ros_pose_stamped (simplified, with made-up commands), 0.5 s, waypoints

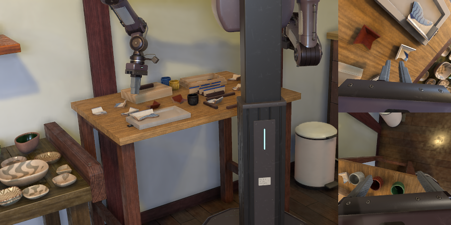R 428 -257 131, 26 0 -97, -74 -64 -20, 110. L 223 478 90, -23 16 -96, -81 51 28, 19. Base. Camera -1786 396 653, 95 -3 -32, -5 -100 -6
right_pose: {position: {x: 0.4280, y: -0.2575, z: 0.1312}, orientation: {x: -0.899, y: 0.419, z: -0.116, w: 0.055}}
right_gripper: {position: 0.1100}
left_pose: {position: {x: 0.2233, y: 0.4777, z: 0.0897}, orientation: {x: 0.477, y: -0.867, z: -0.126, w: 0.065}}
left_gripper: {position: 0.0195}
base: {forward: 0.0000, left: 0.0000, turn_left: 0.000}

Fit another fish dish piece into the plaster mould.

right_pose: {position: {x: 0.4278, y: -0.2574, z: 0.1313}, orientation: {x: -0.899, y: 0.419, z: -0.116, w: 0.055}}
left_pose: {position: {x: 0.2689, y: 0.4965, z: 0.0892}, orientation: {x: 0.221, y: -0.958, z: -0.183, w: 0.008}}
